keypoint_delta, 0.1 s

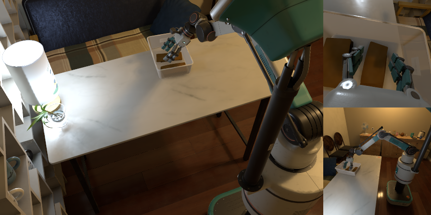R -4 1141 1344, -63 77 -8, -12 0 99, 83. Camera 1926, -2 77 64, 100 3 0

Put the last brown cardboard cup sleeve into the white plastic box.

R499494500
